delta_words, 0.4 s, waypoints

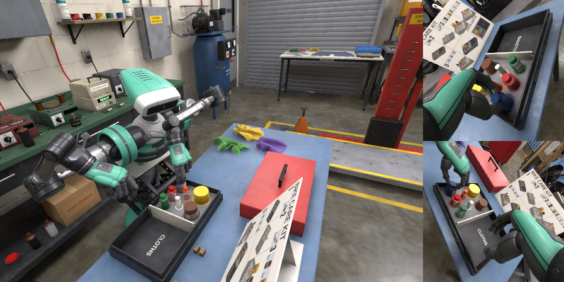R -300 468 512, 1 100 0, 100 -1 10, 34, tips 15 22 125, 24 72 126, 7 71 125, -10 40 66, -21 39 60. L -159 569 716, 2 100 -1, -35 2 94, 18, tips 14 -29 124, 23 -62 125, 5 -63 126, -10 -43 56, -22 -42 51. Base. Camera 663, -3 49 87, 100 5 0

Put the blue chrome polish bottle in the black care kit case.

R right 0 tipaway 0 open 1t500500500m500500500r500500499l500500500 L up 3 tipaway 0 open 5t500503500i500497500m500497500r500500500l501500500 B500500500
